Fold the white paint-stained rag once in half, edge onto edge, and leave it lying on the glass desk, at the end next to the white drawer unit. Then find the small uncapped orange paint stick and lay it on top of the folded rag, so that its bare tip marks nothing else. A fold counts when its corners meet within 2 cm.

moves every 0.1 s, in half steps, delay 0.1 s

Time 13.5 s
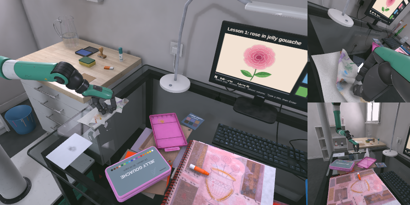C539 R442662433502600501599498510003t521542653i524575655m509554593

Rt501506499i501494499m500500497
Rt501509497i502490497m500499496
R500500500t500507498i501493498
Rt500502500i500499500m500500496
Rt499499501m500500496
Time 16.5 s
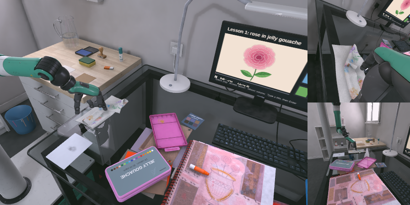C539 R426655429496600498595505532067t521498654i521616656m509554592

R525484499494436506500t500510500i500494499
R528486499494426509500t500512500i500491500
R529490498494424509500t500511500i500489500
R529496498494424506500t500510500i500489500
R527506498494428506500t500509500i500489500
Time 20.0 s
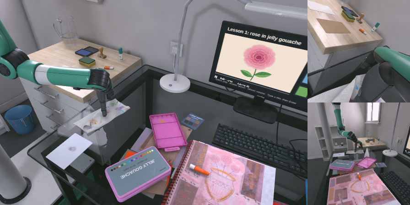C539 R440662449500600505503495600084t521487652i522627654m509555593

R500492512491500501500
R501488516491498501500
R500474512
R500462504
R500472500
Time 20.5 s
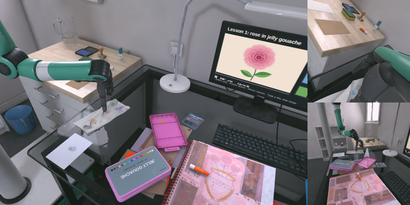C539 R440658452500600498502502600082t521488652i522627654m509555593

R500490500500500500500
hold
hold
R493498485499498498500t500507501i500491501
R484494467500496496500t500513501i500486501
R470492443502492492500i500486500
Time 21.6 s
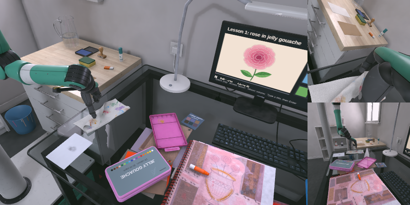C539 R429654429513599500491501600059t522502654i522608655m509555593

R475522456498492497500t500513500i501485499m500499497
R486520473497496499500t500503500i499500500m500499500
R494522487497498499500t500508500i500496500m500500499
R498524497t500498499i499508500m500500502
R500520500t500498500
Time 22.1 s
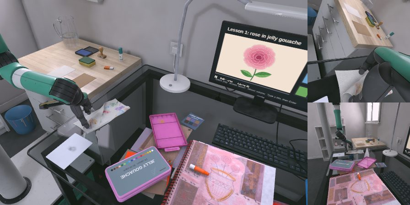C539 R423660418518598501485502599045t522512654i521601655m509554592

R500512500i500505500
R500506500
hold
hold
R500502493501500502500t499495500i500506500
R502502485t499492500i500511500
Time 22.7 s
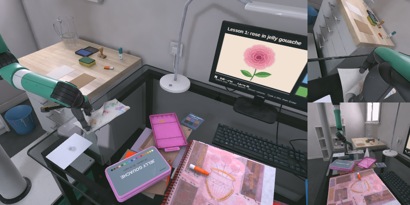C539 R423663418518598501485502599049t522510653i521605654m509554593

Rt500492500i501511500
R501502497500500500500t501494500i501509500
Rt501496500i501503500
Rt501499500
Rt500507500i500492501m500500498
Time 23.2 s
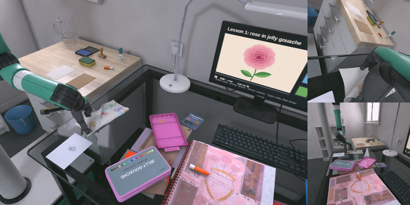C539 R423663416517599502485501599064t521501654i522617655m509554593

Rt500515500i500484501m500499496
R500498500t501523500i501476501
R500494500t501516499i501482500m500500496
R505482504i501490499m500500496
R512464511t500509498i500491498m500500496
R513464513t499495500i499503499m500501505
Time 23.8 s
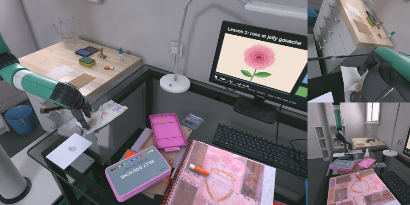C539 R423661417517599502485501599030t522523653i523594655m509554588

R507482507t499488501i499511500
Rt499481501i499518501
Rt500481500i500518500
R500498500i500511500
hold
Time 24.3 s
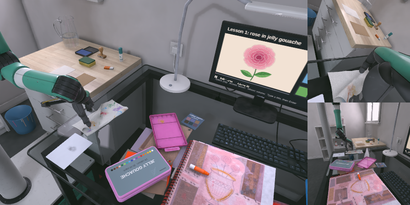C539 R425656419517599502485501599052t521509653i521608655m509555592

R500500500t500498500
R500500500t500503500i500499500
R503496505501506502500t500510500i500494500
R509492515504514502500t500513500i500489500
R518486529507530503500t500512500i500489500
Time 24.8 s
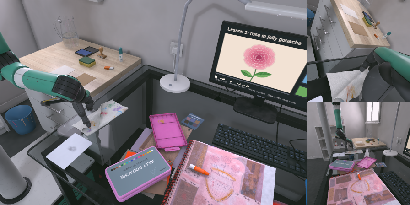C539 R426656419516599502488500599054t521508653i522610655m509555593

R526480543509544504500t500511500i500489500
R534482554513558506500t500510500i500489500
R542488564518568506500t500509500i500488500
R541496566518568506500t500509500i501488500
R538506561517564504500t500509500i501487500
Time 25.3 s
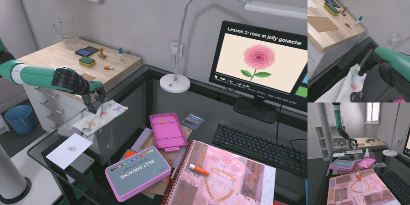C539 R434652433512599505538490592029t521524653i522592655m509555593

R532514551513556502500t500509500i502487500
R525520541510544501500t500509500i501494500
R518520529509532499500t500509500i501495500
R511516517506520499500t501504499i501494499m500500499
R504516507502510499500t500499500i500499500m499500500
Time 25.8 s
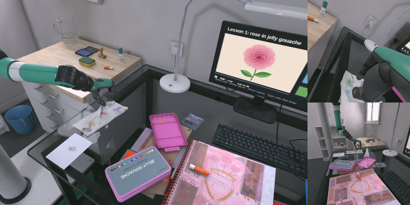C539 R442656445511599510573485567009t521537653i524578655m509555593

R502522503t500502500i500499500
R497522499500500500500t500510497i501491497m500500499
R493518497499500503500t500499500i499500500m500499500
R485510488494500509500t500501500i500499500
R476506480486500516500t501507499i501494499m500500498
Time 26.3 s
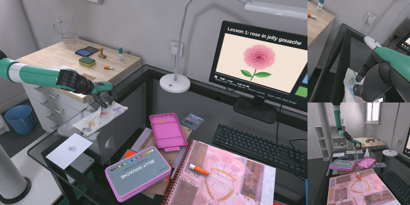C539 R441661445510599509575486565002t522541652i524573654m508554592

R480504482482500520500t500498501i500503501m500500499
R493506493479500523500t499498501m500500501
R502504499484500517500t499495501
R500502500
hold
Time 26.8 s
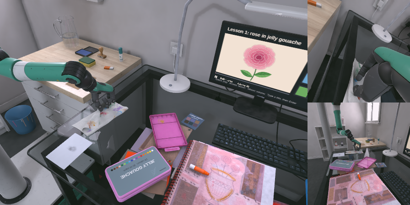C539 R437662442494600495575508566005t521540653i524576655m508554593

Ri499501500
Rt500499501i499502500
R494502494502500499500t500493501i498509500
R485502488506500494500t500488500i498516499
R481502484506500494500t500484500i497523499
R481502484t500482500i497526498
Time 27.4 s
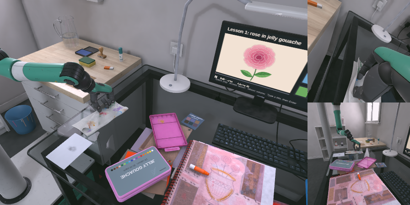C539 R436663440496600497575505566014t521534654i523583655m508554593

R482500483t500482500i498528497
R481500484t500481500i499527497
R482500486t500481500i501515500
R482502486t500481499i501507502
R482502486t501485500i502500503
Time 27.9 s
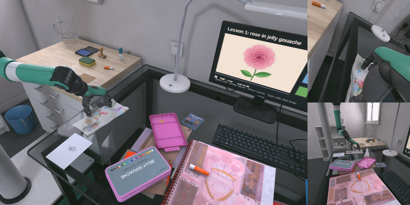C539 R430663436497600498575503566062t521506654i520623652m508554593

R481500484499502498500t501488499i501502501
R485498488501502497500i501503500
R490496492504500495500i500503499
R488494489506500494500
R478494480504500495500
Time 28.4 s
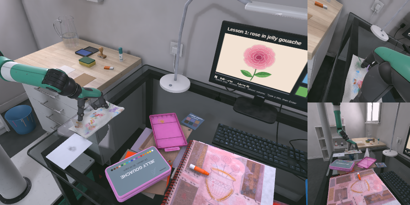C539 R426662432500600500576500565082t522489653i522628653m508554593

R475496478504500495500
R476496480i500504499
R482480483502500499500
R489460490
R494466494
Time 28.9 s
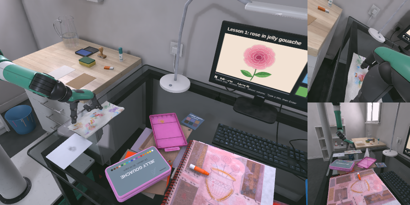C539 R421660427504600504576494565081t522488653i522626654m508554593

R499486498
R500498500
hold
Rt500503500i500499500
R505494497499500498500t500509501i500494501
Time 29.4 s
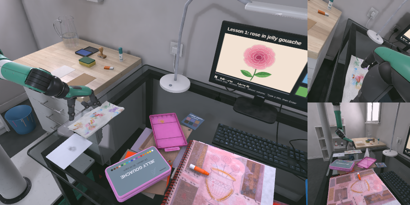C539 R420655427504600503576495565082t522488653i522627654m508554593

R514484492496500498500t500513501i500488501
R527470483493500497500t499513500i499486500
R542458476490500495500t499511500i499488500
R556452465484500493500t500510500i500489500
R570452457481500493500t500512500i500487500
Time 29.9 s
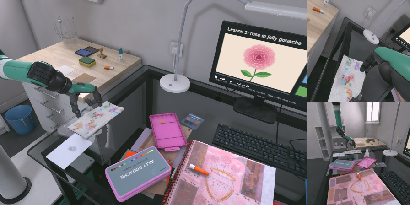C539 R427648422507600497576497565056t521506653i521610655m508554593

R577456450482500490500t500511500i500488500
R581462448482498490500t500509500i501488500
R582468447482500490500t500509500i501488500
R584474446480500491500t500509500i501488500
R583480444480500491500t500509500i500495500
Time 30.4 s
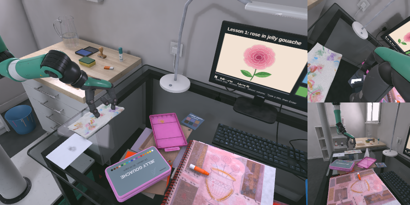C539 R450637407515597480575502566031t521521654i522591655m508554593

R585484443481500488500t500501500
R585490443481500488500t500508498i501489498m500500498
R583496444480500491500t500502500i500498500m500501500
R586500445480500491500t500504500m500500501
R586504445481498488500t501508499i501494499m500500499
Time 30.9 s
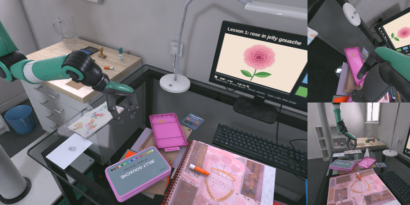C539 R474634390523590463575508565019t521529653i523582654m508554592

R585508443481498488500t500499500i500501500m500500499
R585512443481500488500t499500500m500500501
R584518446479500489500t499498501m500500502
R584524446479500489500
R583530444481500488500
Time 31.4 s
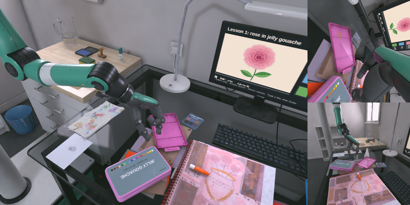C539 R498637374531579448576513564018t521531653i523584654m508554593

R582534447481500488500
R575536451482498490500
R568538458483498492500
R556536465486500492500
R543534474489500493500
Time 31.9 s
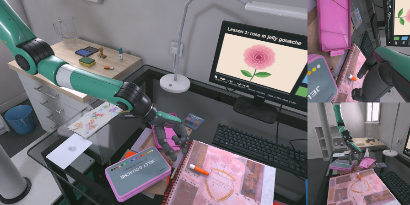C539 R520646360537567436577517562018t521531653i523584654m508554593

R528526480491498494500
R516518488
R506510494499500498500
hold
hold
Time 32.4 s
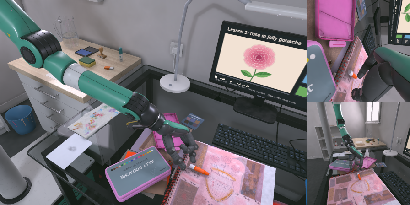C539 R526650356539562432577517561018t521531653i523584654m508554593

hold
R508512497
R514522496
R511520495
R503514498
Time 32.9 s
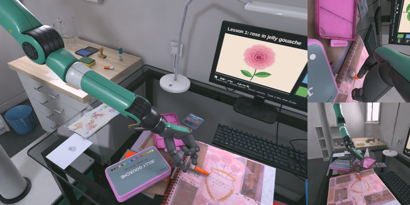C539 R528653355539562432577517561018t521531653i523584654m508554593

hold
hold
hold
R498502501
R497504499
R499504498
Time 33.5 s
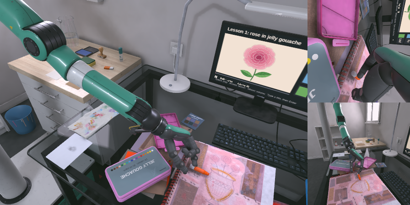C539 R528655355539562432577517561018t521531653i523584654m508554593

hold
hold
R496502505i500502501
R490502506
R486502508
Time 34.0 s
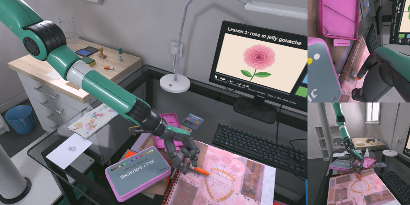C539 R528655355540562432577517561018t521531654i523585655m508554593

R485502509
R485502509
R488502507
R493502504
Ri500499500
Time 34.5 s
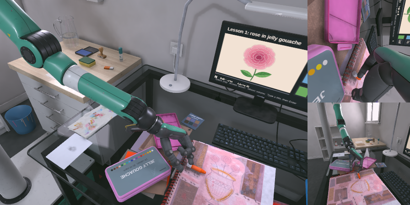C539 R524655357540562432577517561018t521531654i522586655m508554593

hold
Ri500499499
R498502501i500499499
R495502503
R491502505
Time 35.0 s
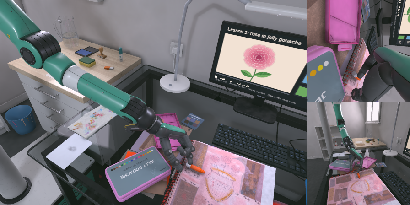C539 R524655357540562432577517561018t521531654i523585655m508554593

R493500504
hold
R500494500
R503486501500500500500
R510488505503500493500
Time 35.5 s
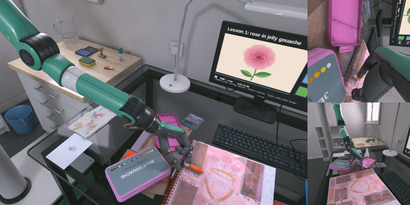C539 R523655358539562432577517561018t521531654i523585654m508554593

R519498512508502486500
R523508514511502484500
R523512514511500484500
R515518509508500486500
R504522502504502491500
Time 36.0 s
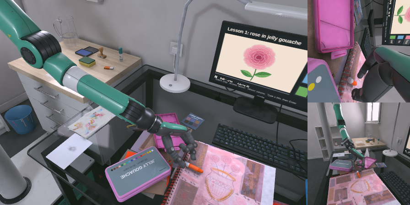C539 R528655361546562437579504561018t521531654i523585654m508554593

R499518498
R499510498502500499500
R500506500
hold
hold
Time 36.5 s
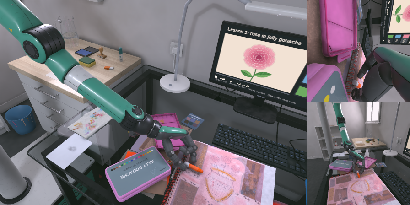C539 R528659361548562437580499560018t521531654i523585654m508554593

hold
Rt500504500i500499501
Rt500506500i500497501
Ri500496500
Rt500505500i501493500
Rt500505500i501493500
